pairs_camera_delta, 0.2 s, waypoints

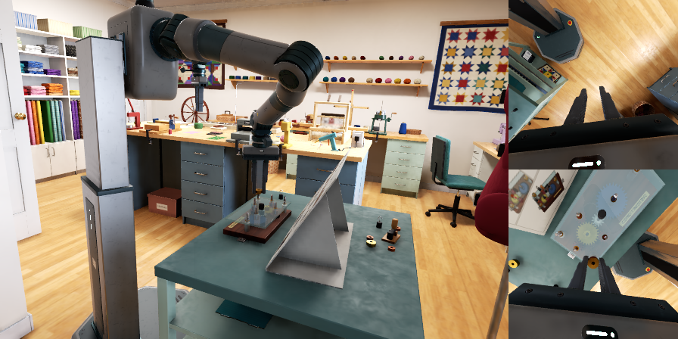R 17 76 1185, -4 97 24, -99 -1 -12, 25. L -293 -320 1686, -4 97 24, -46 -23 85, 31. Base. Camera 442, 4 -97 -24

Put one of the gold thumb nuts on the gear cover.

R: position x=+0 y=+5 z=+1 rotation rx=+0.2 ry=-0.1 rz=+0.4 grip=-25 | L: position x=+1 y=+0 z=+0 | base forward=+0 left=+0 turn_left=+0.1
